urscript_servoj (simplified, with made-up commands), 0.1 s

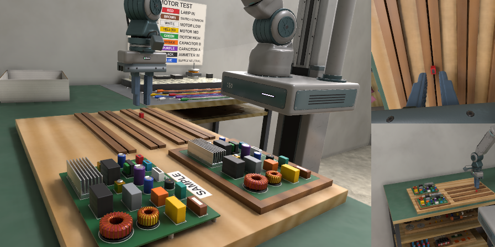R joints 4 41 20 105 -23 38 -68, 555 97 73, 0 -1 -100, 99 13 -1, 18. Torso joints 538. Camera 784 785 216, -45 -86 -26, -89 45 6
servoj([0.0721, 0.7200, 0.3571, 1.8289, -0.3945, 0.6694, -1.1831])
rq_move(213)
set_torso([0.538])

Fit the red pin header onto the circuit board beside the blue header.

servoj([0.0707, 0.7220, 0.3556, 1.8290, -0.3961, 0.6667, -1.1818])
